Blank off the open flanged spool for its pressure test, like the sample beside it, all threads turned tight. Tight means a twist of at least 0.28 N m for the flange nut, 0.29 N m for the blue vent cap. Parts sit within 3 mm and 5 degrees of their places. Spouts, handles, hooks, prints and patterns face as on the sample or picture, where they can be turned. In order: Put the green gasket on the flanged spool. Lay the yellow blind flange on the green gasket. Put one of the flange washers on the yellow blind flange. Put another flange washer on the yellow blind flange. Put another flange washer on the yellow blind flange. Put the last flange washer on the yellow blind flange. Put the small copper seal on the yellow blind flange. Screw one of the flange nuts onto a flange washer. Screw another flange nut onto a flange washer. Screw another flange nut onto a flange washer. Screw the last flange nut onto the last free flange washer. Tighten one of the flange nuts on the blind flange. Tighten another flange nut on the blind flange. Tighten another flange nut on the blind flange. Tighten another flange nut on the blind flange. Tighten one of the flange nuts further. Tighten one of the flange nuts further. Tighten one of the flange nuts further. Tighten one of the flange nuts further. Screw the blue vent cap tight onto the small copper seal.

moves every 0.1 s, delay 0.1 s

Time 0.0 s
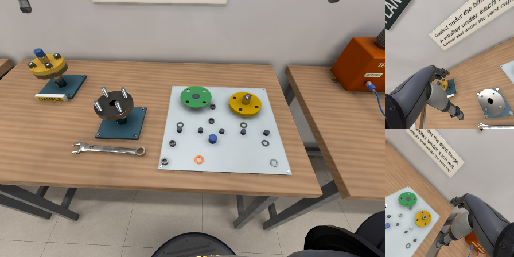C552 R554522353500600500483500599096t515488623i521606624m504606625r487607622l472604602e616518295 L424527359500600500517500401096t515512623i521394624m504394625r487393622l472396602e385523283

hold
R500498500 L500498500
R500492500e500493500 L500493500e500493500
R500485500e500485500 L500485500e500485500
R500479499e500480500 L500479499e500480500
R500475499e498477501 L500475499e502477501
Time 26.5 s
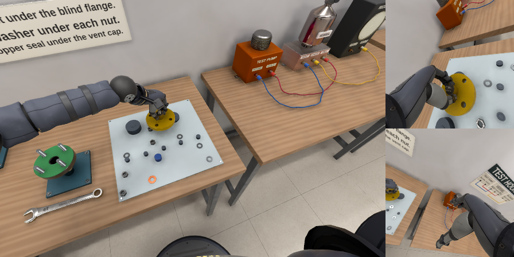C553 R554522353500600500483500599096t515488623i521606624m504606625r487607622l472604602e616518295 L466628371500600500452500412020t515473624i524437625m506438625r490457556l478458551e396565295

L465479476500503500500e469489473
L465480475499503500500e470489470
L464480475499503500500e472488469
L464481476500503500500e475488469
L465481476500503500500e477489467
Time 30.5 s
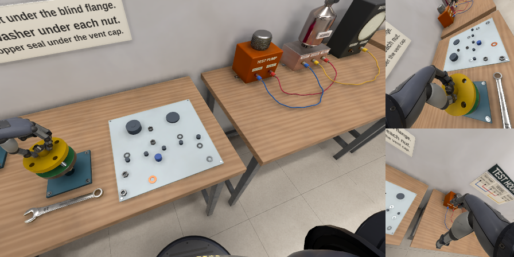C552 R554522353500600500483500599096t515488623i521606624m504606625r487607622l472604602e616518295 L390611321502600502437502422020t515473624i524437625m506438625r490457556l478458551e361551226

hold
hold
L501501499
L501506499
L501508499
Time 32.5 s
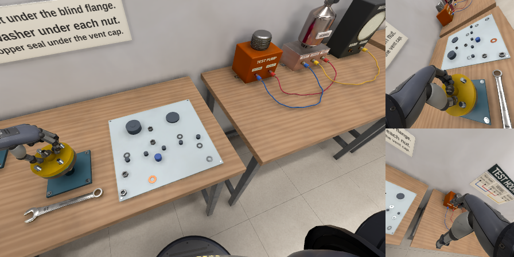C552 R554522353500600500483500599096t515488623i521606624m504606625r487607622l472604602e616518295 L390617321502600502437503422034t515479625i524430626m506431625r490458557l478459551e361552227

L500500500t500502500m500492500r500501504l501502504
Lm500493501l500501504
Lm500493501r500500502l501501504
Lm500493501r500500502
Lr500500502
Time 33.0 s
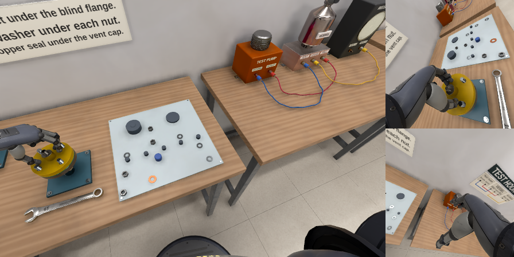C552 R554522353500600500483500599096t515488623i521606624m504606625r487607622l472604602e616518295 L390617321502600502437503422043t515483625i524424626m506426625r490460563l479461558e361552227

Lm500492501r500500502l500500501
L501500501r500500502
L501497502r500500502
L500493502m500493502
L500491501
L501492500
Lm500504500
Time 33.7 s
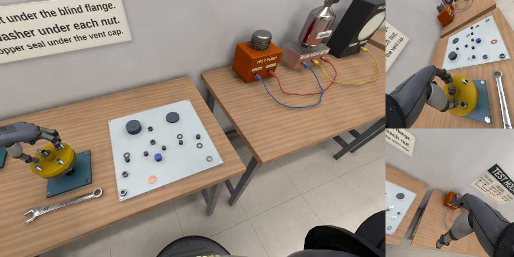C552 R554522353500600500483500599096t515488623i521606624m504606625r487607622l472604602e616518295 L390614321502600502437503422047t515483625i524424626m506418626r490460566l479461559e361552226

Lm500505499
Lm500505499
hold
hold
hold
L499500500
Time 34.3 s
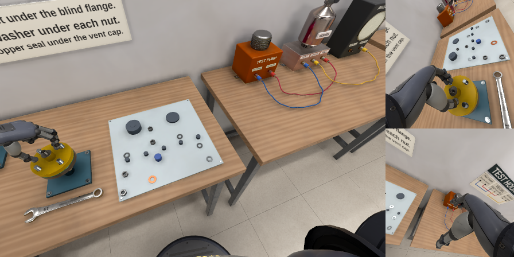C552 R554522353500600500483500599096t515488623i521606624m504606625r487607622l472604602e616518295 L390614321502600502437503422044t515483625i524424626m506423625r490460566l479461559e361552226

hold
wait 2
Li499498500m500501500
Lt500507501i498491501m499510495
Lt500517501i495481501m499525479
Lt501525499i495475499m499531460
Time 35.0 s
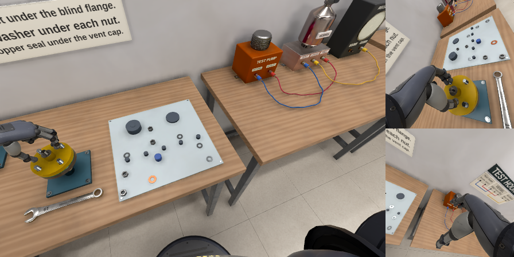C552 R554522353500600500483500599096t515488623i521606624m504606625r487607622l472604602e616518295 L390614321502600502437503422046t515484625i523421626m506426624r490460566l479461559e361552226

Lt501522498i494480497m500519461
Lm500507475
Lm501502490
Lm501501494
hold
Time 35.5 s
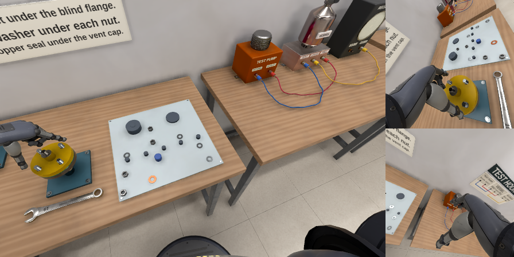C552 R554522353500600500483500599096t515488623i521606624m504606625r487607622l472604602e616518295 L390614321502600502437503422071t516511623i516395624m505456579r490460566l479461559e361552226

L504497502t499488501i499508501m500500497
L513491505t499484500i499512501
L525490509500501500500t500485497i500512501
L537495513500502501500t500489491i500508498
L545503516500502501500t501488484i500509489e500502530
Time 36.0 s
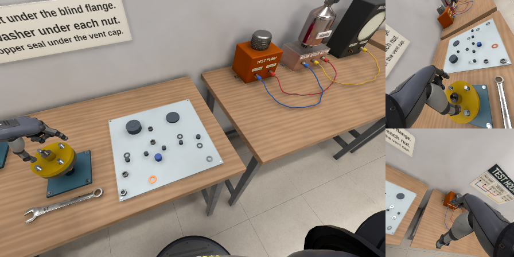C552 R554522353500600500483500599096t515488623i521606624m504606625r487607622l472604602e616518295 L396611324502600502437503423049t515497623i515407626m506457574r490460566l479461559e361552229

L546509518499502500500t501490486i501512483
L545515518499502500500t501488491i501510485
L544521516500502500500t500496497i501510492
L541525514500502500500t500495499i500503498
L537530513500502500500i500504499
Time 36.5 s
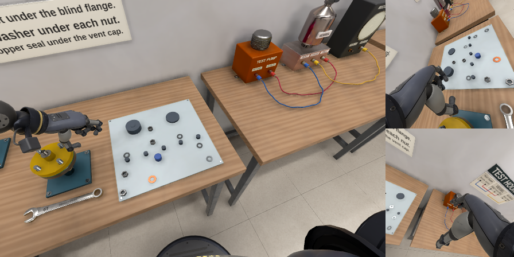C552 R554522353500600500483500599096t515488623i521606624m504606625r487607622l472604602e616518295 L420617333501600501434501425025t516480607i516424608m506457574r490460566l479461559e363555248

L531536512500502500500t500499499i500503498
L524541509500502500500t501492498i502511496m500500497r500500498l500499498
L516540506500502501500t501500500i500502500m500499500r499500500l501500500e511516520
L508533502t501491498i501509498m500500498r500500499l500500499e508511513
L503522500501501500500t500503501i499496502m500500502r500500501l500500501
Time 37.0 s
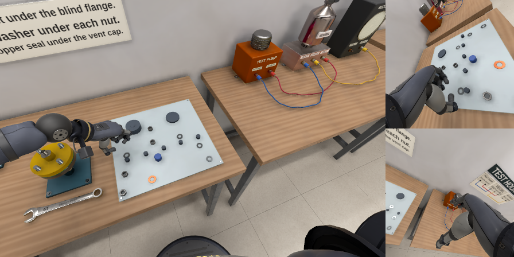C552 R554522353500600500483500599096t515488623i521606624m504606625r487607622l472604602e616518295 L436637338500600499431499428015t517475605i518433605m506457573r490460565l479461558e369564264

Lm500500501r500500501
L500501500
hold
hold
L500508500
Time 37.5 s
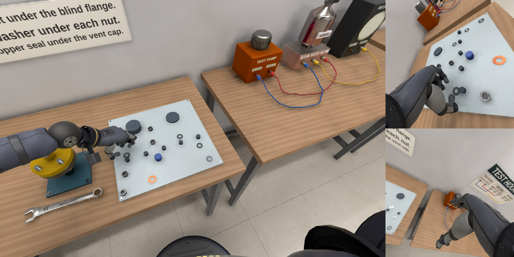C552 R554522353500600500483500599096t515488623i521606624m504606625r487607622l472604602e616518295 L437643339500600500430500429019t517477606i517429607m506456574r490460566l478461559e371566266

L500516500
L501516500
L500512500
L500508500
L500504499
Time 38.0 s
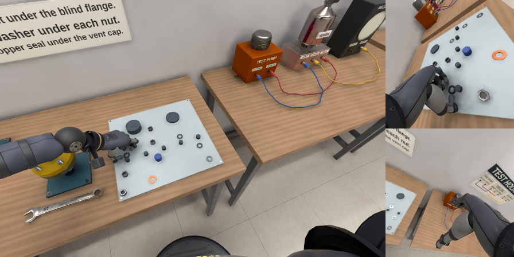C552 R554522353500600500483500599096t515488623i521606624m504606625r487607622l472604602e616518295 L437649339500600500430500429020t517477606i517429607m506456574r490460566l478461559e372569267

L500501499
hold
L500500500
hold
Lt500496500i500504500
L500500500t500495500i500505500
hold
Li501505500
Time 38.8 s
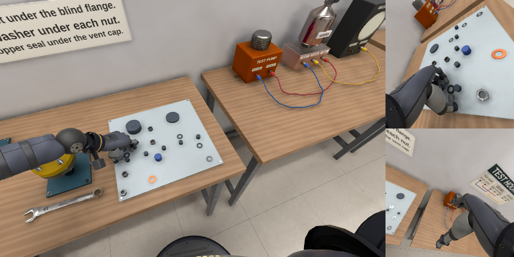C552 R554522353500600500483500599096t515488623i521606624m504606625r487607622l472604602e616518295 L437650339500600500430500429015t517475606i517432608m506456574r490460566l478461559e372570267

Lt501498500i501505500
Li501505500
Lt500497500i500505500
Lt500499500i499500500
Lt500499499i500502499m500500499r500500499
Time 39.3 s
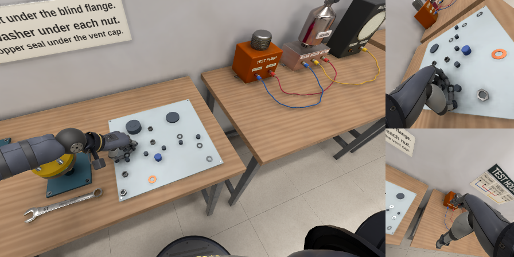C552 R554522353500600500483500599096t515488623i521606624m504606625r487607622l472604602e616518295 L437650339500600500430500429009t517472607i518438608m506456574r490460566l478461559e372570267

Lt500497498i501503498m500500497r500500497l501500497
Li501504498
Lt500496498i501505498m500500497r500500497
Lm500500497r500500497l500500498
Lm500500497l500500498
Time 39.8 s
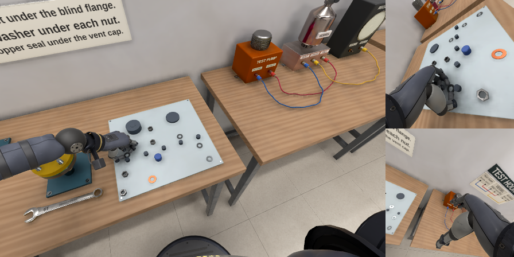C552 R554522353500600500483500599096t515488623i521606624m504606625r487607622l472604602e616518295 L437650339500600500430500429009t518471607i518437608m506456571r490460563l479461557e372570267

Lm500500497r500500497l500500498
L500500500m500500497l501499498
L500497500
L498493501m500499498r500499498l500499498
L490486506500503500500
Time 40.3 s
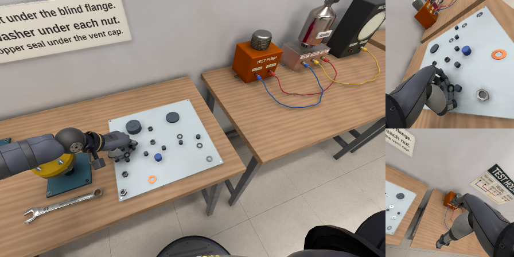C552 R554522353500600500483500599096t515488623i521606624m504606625r487607622l472604602e616518295 L437649338500600500430500429009t518470607i518437608m506456566r490460559l479460553e372569267

L480479512500507500500
L470473515500511500500m500500499r500498499
L463470515499514500500
L460467511500515500500
L460466505500516500500
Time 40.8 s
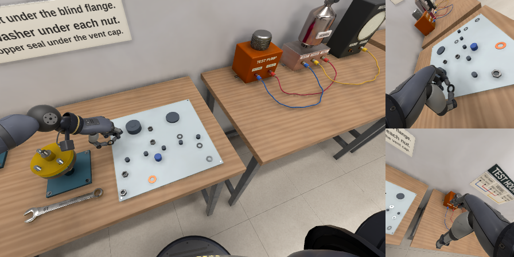C552 R554522353500600500483500599096t515488623i521606624m504606625r487607622l472604602e616518295 L422636345500600500418500443009t518470607i518437608m506455565r490458557l478459552e370564265

L460467496500516500500
L461468488500515500500
L463472479500515500500e492487484
L467476473500514500500
L475487474499512500500
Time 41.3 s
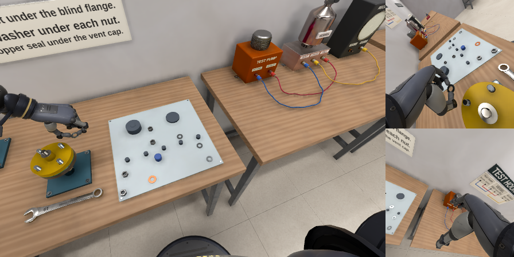C552 R554522353500600500483500599096t515488623i521606624m504606625r487607622l472604602e616518295 L401619339500600501405501469009t518470607i518437608m506455564r490458557l478459552e367559259

L483497479499509501500
L491502488499505501500
hold
hold
hold
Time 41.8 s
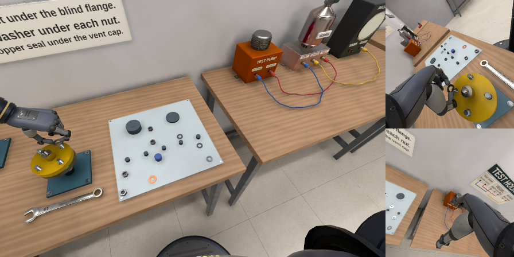C552 R554522353500600500483500599096t515488623i521606624m504606625r487607622l472604602e616518295 L394617332500600500402500479009t518470607i518437608m506456564r490458557l478459552e364558253

L500503499
L499505499
L499505499
L500505500
L501506500
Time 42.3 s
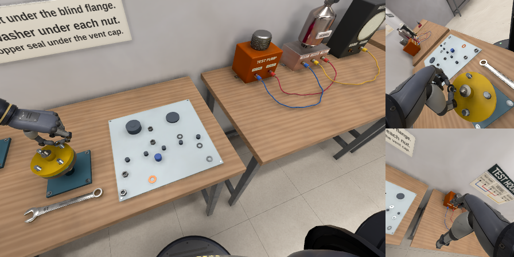C552 R554522353500600500483500599096t515488623i521606624m504606625r487607622l472604602e616518295 L394619332500600500402500479009t518470607i518437608m506456564r490458557l478459552e364558253

L501506500
L500506500
L500507500
L500506500
hold
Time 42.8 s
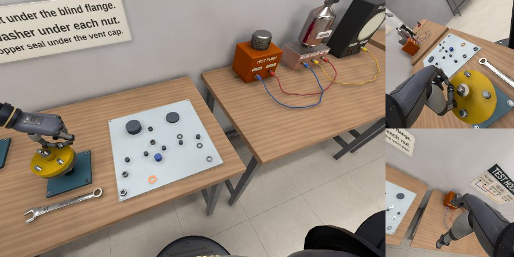C552 R554522353500600500483500599096t515488623i521606624m504606625r487607622l472604602e616518295 L394622332500600500402500479009t518470607i518437608m506456564r490458557l478459552e365559254

hold
L500500499
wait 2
Lt500498499i501505498
Lt500499500i500502500
Lt500501500i500499500
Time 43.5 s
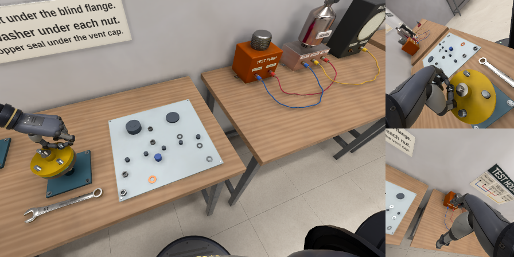C552 R554522353500600500483500599096t515488623i521606624m504606625r487607622l472604602e616518295 L394623331500600500402500479009t517470607i518437608m506456564r490458557l478459552e365560253

L500500500t500503500i500498500
Lt500504500i500496500
Lt499506500i499492500m500501504r500502502l500500502
Li499494499m500500506r500501504l500501503
Lm500501507
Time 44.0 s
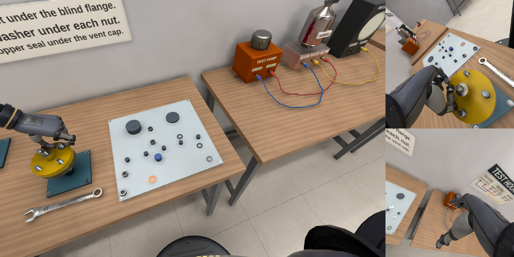C552 R554522353500600500483500599096t515488623i521606624m504606625r487607622l472604602e616518295 L394623331500600500402500479017t517476607i517431609m506456567r490459558l478459553e365560254

Lm500500505r500500502
Lm500500504r500500502l500500502
hold
L500499500r500500502
L500498500r499500502l500500502
L500496500
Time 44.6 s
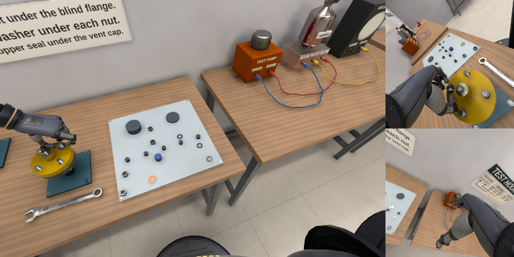C552 R554522353500600500483500599096t515488623i521606624m504606625r487607622l472604602e616518295 L394623332500600500402500479020t517477607i517429608m506456574r490459563l478460557e365560254

L502492500r500500502
L510484503l501500501
L521478506
L535485511r500501501e504496514
L545496514500501500500l500501501e507499521
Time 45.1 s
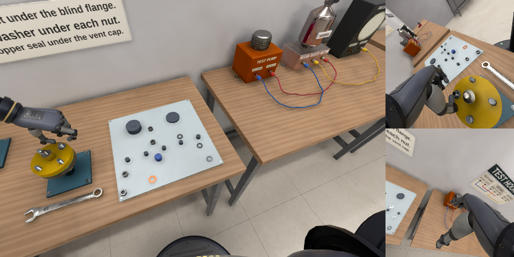C552 R554522353500600500483500599096t515488623i521606624m504606625r487607622l472604602e616518295 L399616333500600500402500479020t517477607i517429608m506456574r490459565l479460559e365558255

L548504515e509502524
L547509515e511506525
L547511515e513507526
L547513514501501499500e515508527
L547514514e517508528
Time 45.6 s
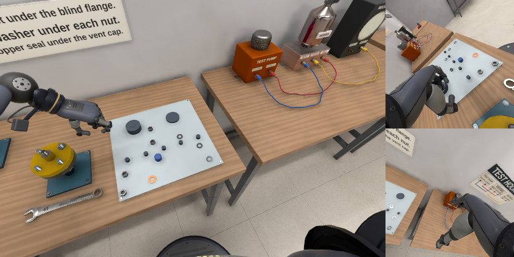C552 R554522353500600500483500599096t515488623i521606624m504606625r487607622l472604602e616518295 L424618341499600499402499480020t517477607i517429608m506456574r490460566l478461560e370560268

L546515514e519508528
L546516514500500500500e522508529
L546517514500501500500
L545518514
L545518514
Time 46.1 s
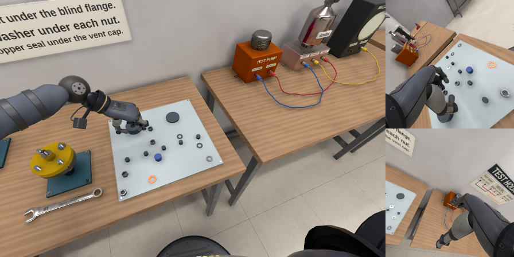C552 R554522353500600500483500599096t515488623i521606624m504606625r487607622l472604602e616518295 L450627349500600499402500482020t517477607i517429608m506456574r490460566l478461560e382564284

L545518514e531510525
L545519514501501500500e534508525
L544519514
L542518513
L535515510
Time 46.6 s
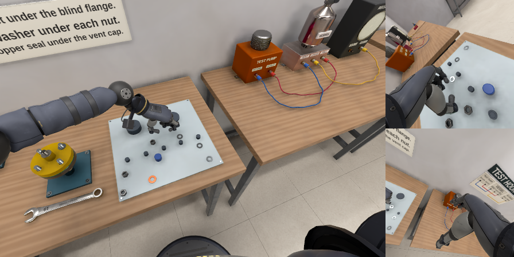C552 R554522353500600500483500599096t515488623i521606624m504606625r487607622l472604602e616518295 L475638357500600500401500483020t517477607i517429608m506456574r490460566l478461560e401571298

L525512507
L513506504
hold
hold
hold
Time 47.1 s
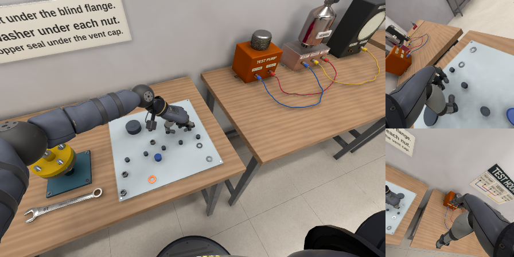C552 R554522353500600500483500599096t515488623i521606624m504606625r487607622l472604602e616518295 L487643360500600500401500483020t517477607i517429608m506456574r490460566l478461560e411575303

hold
hold
L504497506500496500500
L509494512500490500500
L512495515500486500500
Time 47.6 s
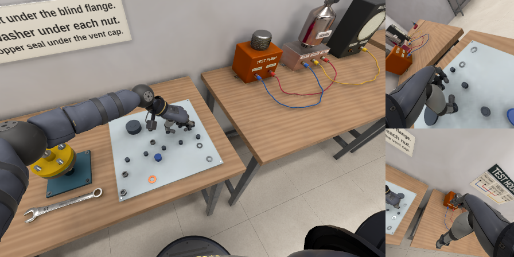C552 R554522353500600500483500599096t515488623i521606624m504606625r487607622l472604602e616518295 L488642361500600500402500480020t517477607i517429608m506456574r490460566l478461560e412574303

L512499515500484500500e510491507
L511501516500482500500
L512501516500482500500
L512501515501483500500
L512502515501483500500
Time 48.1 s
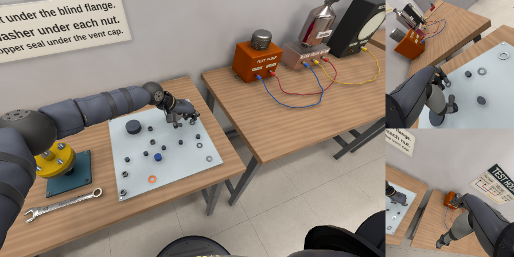C552 R554522353500600500483500599096t515488623i521606624m504606625r487607622l472604602e616518295 L494641370500600499413500451020t517477607i517429608m506456574r490460566l478461560e418570307

L512503516500482500500
L511502515500483500500
L506501509500490500500e512494504
hold
hold
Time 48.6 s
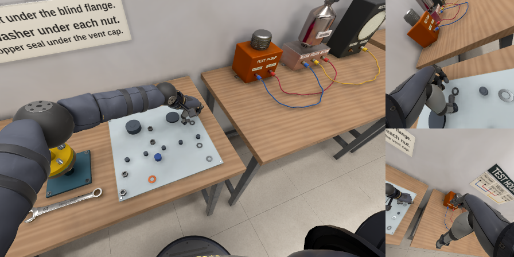C552 R554522353500600500483500599096t515488623i521606624m504606625r487607622l472604602e616518295 L500642377500600500430500429020t517477607i517429608m506456574r490460566l478461560e427567310

hold
hold
hold
L500508501
L499516501
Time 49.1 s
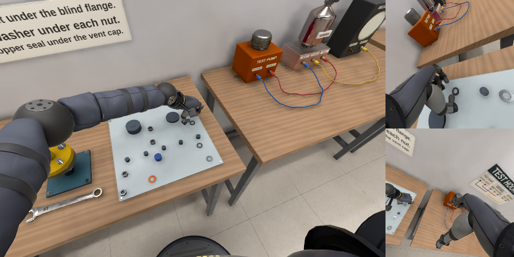C552 R554522353500600500483500599096t515488623i521606624m504606625r487607622l472604602e616518295 L500642377500600500430500429020t517477607i517429608m506456574r490460566l478461560e427567310

L499517501
L500512501
L500508500
L500504499
L500501500
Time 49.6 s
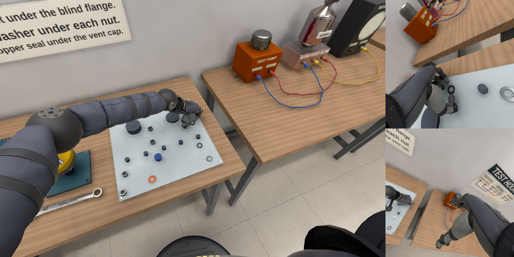C552 R554522353500600500483500599096t515488623i521606624m504606625r487607622l472604602e616518295 L499650378500600499430500429020t517477607i517429608m506456574r490460566l478461560e430572309

hold
hold
Lt501495500i500504500
Li500505500
hold
Li500505500
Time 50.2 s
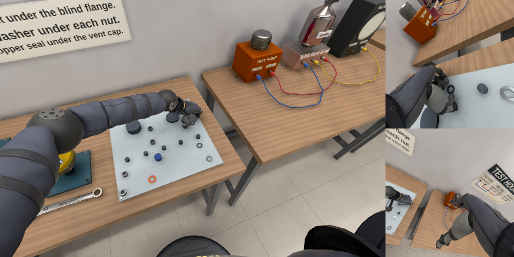C552 R554522353500600500483500599096t515488623i521606624m504606625r487607622l472604602e616518295 L499650378500600500430500429015t517474607i517432608m506456574r490460566l478461560e430572309

Lt500498500i501505500
Li501505500
Lt500497500i501505500
Lt500500499i500501500
Lt500498498i500502498m500500499r500500499l501499499
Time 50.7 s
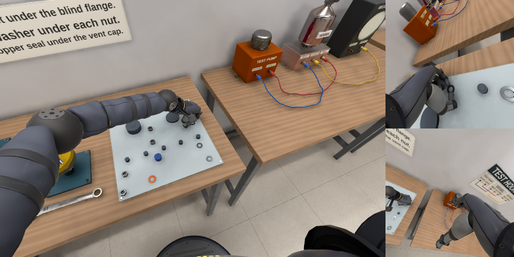C552 R554522353500600500483500599096t515488623i521606624m504606625r487607622l472604602e616518295 L499650378500600500430500429009t517472607i518438608m506456574r490460566l478461560e430572309

Lt500497498i500503498m500500497r500500497l501500497
Ll501500497
Lt500496498i501505498m500500497r500500497
Lt500497498m500500497r500500497l500500497
Lm500500497
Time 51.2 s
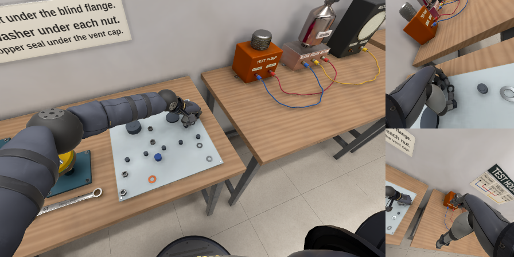C552 R554522353500600500483500599096t515488623i521606624m504606625r487607622l472604602e616518295 L499650378500600500430500429009t518471607i518437608m506456571r490460563l479461557e430572309

Lm500500497r500500497
Lm500500497l500499498
L500497500
L498494500m500499497r500499499
L487489499
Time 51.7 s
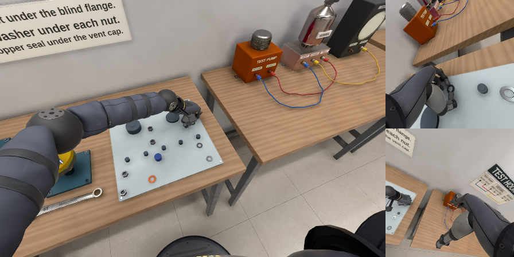C552 R554522353500600500483500599096t515488623i521606624m504606625r487607622l472604602e616518295 L499649378500600500430500429009t518471607i518437608m506456566r490460559l479460553e430572309

L474484497r500499499l500499499
L462482496e464483494
L455481494500499500500
L453481492r499499499
L453482491
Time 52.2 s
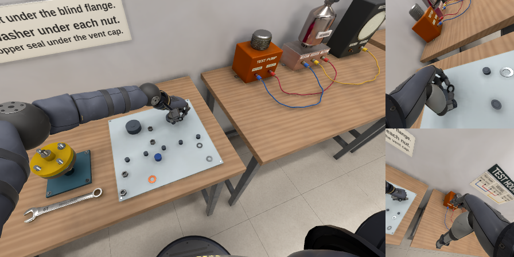C552 R554522353500600500483500599096t515488623i521606624m504606625r487607622l472604602e616518295 L484641376500600500431500428009t518471607i518437608m506455564r490459558l478459552e414565306

L453482489
L453483487e462487478
L453484486e465487477
L453484486500499500500e467490475
L454485484e468492472
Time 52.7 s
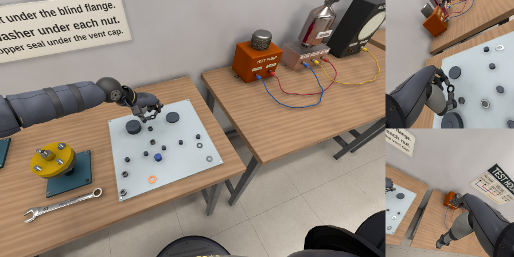C552 R554522353500600500483500599096t515488623i521606624m504606625r487607622l472604602e616518295 L458632370500600500431500428009t518471607i518437608m506455564r490458557l478459552e392559295

L455485482e470494470
L455486481e472495468
L455487479499500500500e474493467
L456487478499499500500e476492466
L456487477
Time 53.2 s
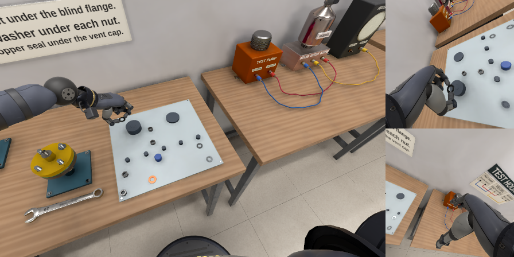C552 R554522353500600500483500599096t515488623i521606624m504606625r487607622l472604602e616518295 L432624360500600501431500427009t518471607i518437608m506455564r490458557l478459552e376555278

L456487477
L457489475
L458490473
L458490473
L458491472500499500500e490495464
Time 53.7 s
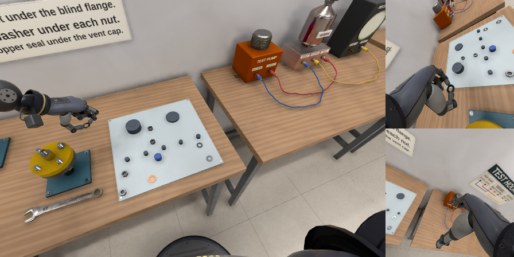C552 R554521353500600500483500599096t515488623i521606624m504606625r487607622l472604602e616518295 L408616346500600500432500427009t518471607i518437608m506455564r490458557l478459552e365553257

L459493471e492494464
L460496470
L462500471
L470505477499499500500
L479510485
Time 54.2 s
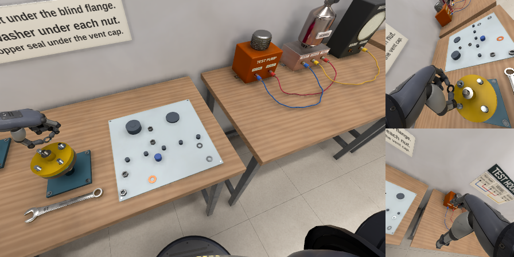C552 R554522353500600500483500599096t515488623i521606624m504606625r487607622l472604602e616518295 L386614331500600501433500426009t518471607i518437608m506455564r490458557l478459552e361552237

L490508492
hold
L500500500
hold
L500500500
